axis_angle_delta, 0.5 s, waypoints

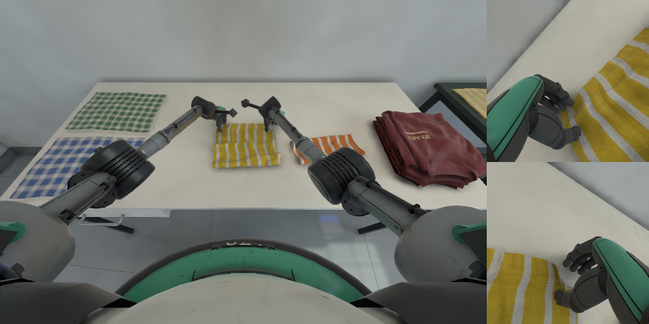R 666 -123 805, 4 -1 -100, 91 -41 4, 40, tips 15 19 124, 21 74 125, 4 74 126, -12 75 121, -28 76 109. L 664 103 805, 2 0 -100, -98 20 -1, 34, tips 15 -22 124, 21 -72 125, 4 -71 125, -12 -72 122, -27 -74 109. Base. Head 0 54. Camera 94 0 1368, 54 0 -84, 0 -100 0

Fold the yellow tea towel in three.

right position: 0.0 0.0 0.0; thumb: 0.0 0.0 0.0; index: 0.0 0.0 0.0; middle: 0.0 0.0 0.0; ring: 0.0 0.0 0.0; little: 0.0 0.0 0.0
left position: 0.1 0.0 -1.0; gripper: 3.5; thumb: 0.0 0.0 0.0; index: 0.0 0.0 0.0; middle: 0.0 0.0 0.0; little: 0.0 0.0 0.0
